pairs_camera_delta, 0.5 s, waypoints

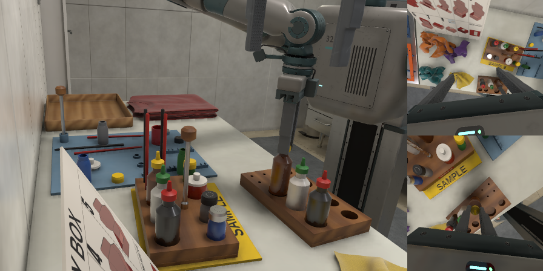R 186 24 801, -7 94 34, 44 -28 85, 26. L 117 -114 464, -7 94 34, -63 -30 72, 128. Base. Camera 429, 7 -94 -34

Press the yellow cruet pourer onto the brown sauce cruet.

R: position x=-1 y=+23 z=+8 rotation rx=-0.1 ry=+0.0 rz=-0.1 grip=-26 | L: position x=+0 y=+0 z=+0 | base forward=+0 left=+0 turn_left=+0.0
